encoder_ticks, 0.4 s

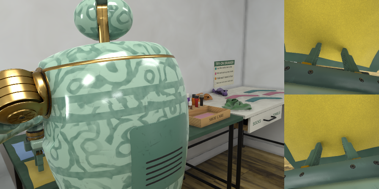R joints 73 20 -86 96 100 -106 26, 444 -45 22, -1 0 -100, 99 -11 -1, 51. L joints 60 27 -67 99 98 -121 9, 463 115 23, 0 0 -100, -100 10 0, 51. Torso joints 301. Base. Camera -490 350 466, 75 -64 -18, -65 -76 -3
2884,2270,1070,3141,3188,836,2347,51,2732,2355,1288,3176,3164,672,2145,51,301,0,0,2048

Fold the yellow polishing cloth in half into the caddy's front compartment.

2879,2270,1070,3138,3179,842,2342,51,2725,2352,1288,3171,3155,678,2135,51,301,0,0,2048
